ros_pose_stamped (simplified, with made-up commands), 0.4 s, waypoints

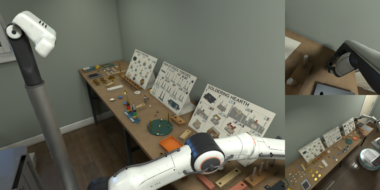R 916 -58 29, 1 12 -99, 100 7 1, 9, tips 21 43 177, 22 87 178, 9 62 105, -14 57 94, -31 55 85. Base. Camera 91 -438 827, 24 85 -48, 95 -31 -7
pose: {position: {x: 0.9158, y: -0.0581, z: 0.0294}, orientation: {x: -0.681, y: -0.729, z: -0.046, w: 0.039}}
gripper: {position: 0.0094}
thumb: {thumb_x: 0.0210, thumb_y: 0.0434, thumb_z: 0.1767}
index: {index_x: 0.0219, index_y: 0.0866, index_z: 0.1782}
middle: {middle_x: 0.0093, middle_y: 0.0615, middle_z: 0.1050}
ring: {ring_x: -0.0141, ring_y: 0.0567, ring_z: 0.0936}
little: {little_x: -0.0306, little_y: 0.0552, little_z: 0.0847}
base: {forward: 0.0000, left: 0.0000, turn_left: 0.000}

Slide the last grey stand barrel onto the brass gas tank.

pose: {position: {x: 0.9156, y: -0.0582, z: 0.0314}, orientation: {x: -0.681, y: -0.729, z: -0.046, w: 0.040}}
gripper: {position: 0.0000}
thumb: {thumb_x: 0.0220, thumb_y: 0.0503, thumb_z: 0.1749}
index: {index_x: 0.0231, index_y: 0.0802, index_z: 0.1759}
middle: {middle_x: 0.0092, middle_y: 0.0606, middle_z: 0.1001}
ring: {ring_x: -0.0141, ring_y: 0.0568, ring_z: 0.0894}
little: {little_x: -0.0296, little_y: 0.0562, little_z: 0.0807}
base: {forward: 0.0000, left: 0.0003, turn_left: 0.000}
